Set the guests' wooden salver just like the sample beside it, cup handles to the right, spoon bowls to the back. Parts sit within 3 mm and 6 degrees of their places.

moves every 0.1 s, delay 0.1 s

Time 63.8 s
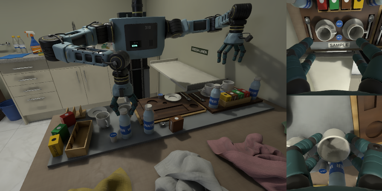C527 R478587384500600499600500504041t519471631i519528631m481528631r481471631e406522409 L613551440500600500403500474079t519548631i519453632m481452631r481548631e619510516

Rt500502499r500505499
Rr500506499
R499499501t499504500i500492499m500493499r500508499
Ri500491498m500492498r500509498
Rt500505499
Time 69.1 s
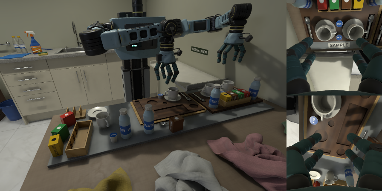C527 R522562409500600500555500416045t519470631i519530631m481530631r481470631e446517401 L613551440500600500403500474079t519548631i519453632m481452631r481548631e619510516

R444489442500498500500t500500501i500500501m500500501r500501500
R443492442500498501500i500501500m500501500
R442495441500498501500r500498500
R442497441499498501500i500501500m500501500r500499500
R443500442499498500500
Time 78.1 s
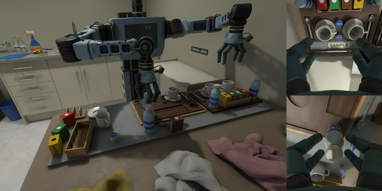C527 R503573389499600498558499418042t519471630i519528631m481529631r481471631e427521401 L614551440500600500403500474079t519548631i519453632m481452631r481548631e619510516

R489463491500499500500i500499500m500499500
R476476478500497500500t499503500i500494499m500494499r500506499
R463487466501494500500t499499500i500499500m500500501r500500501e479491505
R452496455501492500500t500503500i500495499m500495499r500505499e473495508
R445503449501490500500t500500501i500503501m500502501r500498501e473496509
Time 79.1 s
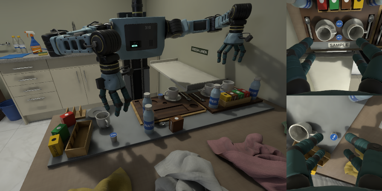C527 R471572355501600501575500434040t519472631i519528632m481528631r481472631e412519405 L613551440500600500403500474079t519548631i519453632m481452631r481548631e619510516

R480549483499494501500
R490540492499496501500
R496529498
R499517500499499500500
hold
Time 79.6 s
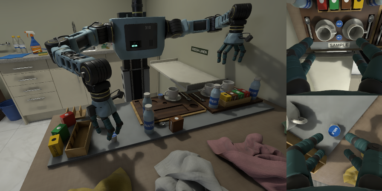C527 R466588350500600500579500438040t519472631i519528632m481528631r481472631e413525406 L613551440500600500403500474079t519548631i519453632m481452631r481548631e619510516

hold
hold
hold
R499505501
R498510501
R498515501
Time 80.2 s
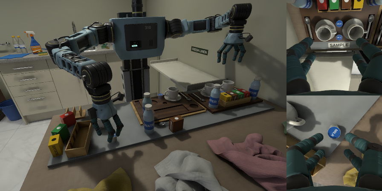C527 R466591350500600500579500438040t519472631i519528632m481528631r481472631e414526406 L613551440500600500403500474079t519548631i519453632m481452631r481548631e619510516

R499516501
R499514501e503501499
R499511501e503501499
hold
R500502501
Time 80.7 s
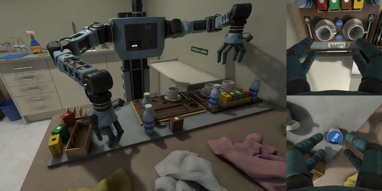C527 R466596350500600500579500438040t519472631i519528632m481528631r481472631e414527406 L613551440500600500403500474079t519548631i519453632m481452631r481548631e619510516

hold
Rt500506500i500494500m500494500r500506500
hold
Rt500506500i500494500m500494500r500506500
Rt500505500i500494500m500494500r500506500
Rt500504499i500495499m500495499r500505499
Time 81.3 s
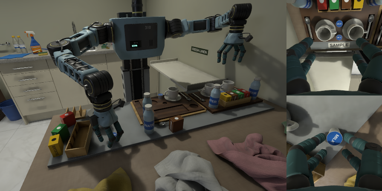C527 R466596350500600500579500438028t519479631i519522632m481522631r481478631e414527406 L613551440500600500403500474079t519548631i519453632m481452631r481548631e619510516

Rt500507498i500490497m500491497r500509497
Rt500503499i500496499m500497499r500503499
Rt500505498i500491497m500494498r500506498
Rr500505499
R499497501t500505499m500496499r500504499
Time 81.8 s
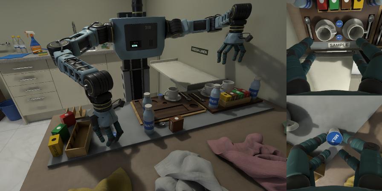C527 R466596350500600500579500438022t519482631i519520631m481515629r481486629e414527406 L613551440500600500403500474079t519548631i519453632m481452631r481548631e619510516

R499494501
R499489501i500492498
R499486501t500504499i500493498m500501500r500499500
R499485501t500503499i500495499m500503501r500497501
R499486501t500502499i500496499m500504501r500496501
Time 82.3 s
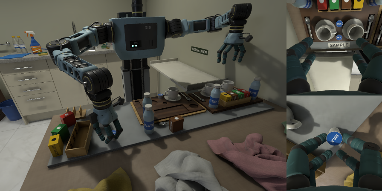C527 R466593350500600500579500438022t519481631i519519631m481512629r481488629e414526406 L613551440500600500403500474079t519548631i519453632m481452631r481548631e619510516

R499491501i500497499m500504501r500496501
R500495501t500502500m500503501
Rt500503499i500494498m500499500r500501500
Rt500505499i500491498m500496499r500504499
Ri500492498
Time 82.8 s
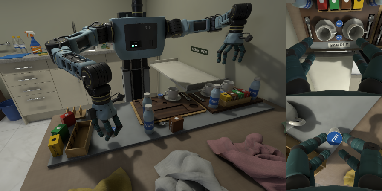C527 R466590351500600500579500438023t519481631i519520631m481516630r481485630e413525406 L613551440500600500403500474079t519548631i519453632m481452631r481548631e619510516

R499498501m500498499r500502499
R499489501t500504499i500494498r500499500
R499476501t500503499i500496499m500502501r500498501
R501458502t500502499m500503501r500497501
R503444504i500497499m500504501r500497501
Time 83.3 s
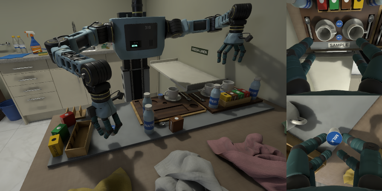C527 R466585351500600500579500438022t519481631i519520631m481513629r481486629e412523406 L613551440500600500403500474079t519548631i519453632m481452631r481548631e619510516

R510437511t500502500m500503501
R518439520t500503499i500495499m500501500r500500501e502476497
R530453532t500505499i500493498m500497499r500503499
R540470542
R548486550t500504499m500498500r500502499
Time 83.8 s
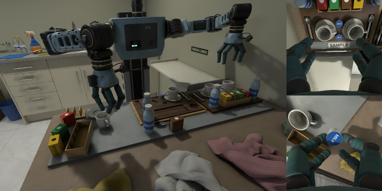C527 R473561358500600499579499438022t519482631i519520631m481515629r481486630e413515405 L613551440500600500403500474079t519548631i519453632m481452631r481548631e619510516

R553495555t500503499i500494498m500500501r500499500
R555499557t500502500i500496499m500502501r500498501
R556500558m500503501r500497501e530501490
R556501559t500502500i500497500r500497501e538498489
R556501559t500502499i500498499m500503500
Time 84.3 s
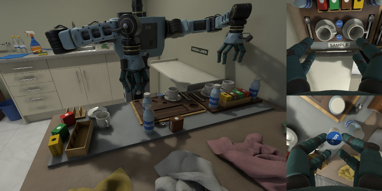C527 R495559382499600499579500438023t519481631i519520631m481516630r481485630e424515402 L613551440500600500403500474079t519548631i519453632m481452631r481548631e619510516

R556501559m500502500
R554503557t500501499i500498499r500498500
R548515551i500496499r500499500
R540530543t500504499i500493498m500496499r500503499
R528549531t500506498i500491497m500494498r500506498
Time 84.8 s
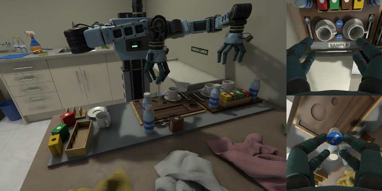C527 R517562407499600499579500438023t519481631i519520631m481518630r481483630e443517400 L614551440500600500403500474079t519548631i519453632m481452631r481548631e619511515

R518561521501500499500m500494498r500506498
R509563511m500496499
R504556506t500505499i500492498m500499500e506524505
R501543503t500504499r500500501e502517504
R499530502i500493499m500501501r500499501
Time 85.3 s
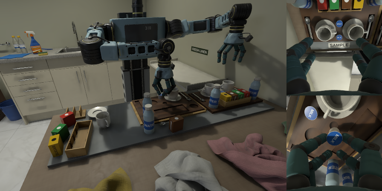C527 R524586414499600500579501438022t519482631i519519631m481512629r481489629e449527402 L613551440500600500403500474079t519548631i519453632m481452631r481548631e619510515

R499517501t500503499i500494499m500502501r500498501
Ri500495499m500503501r500497501
Rt500502500i500496499m500503501r500496501
Rt500501500i500497499m500503501
Rm500503501r500497501
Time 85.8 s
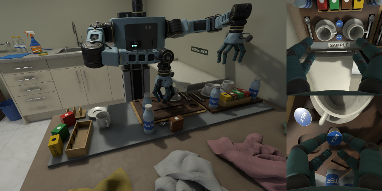C527 R524592414500600500579500438023t519481631i519520631m481515630r481485630e448529403 L614551440500600500403500474079t519548631i519453632m481452631r481548631e619510516

hold
R498500501499500499500i500498499m500502500
R497501501499499499500r500499500
R497503501499499499500
R497504501i500496499m500499500r500501500
R498504501t500503499i500494498m500497499r500502499
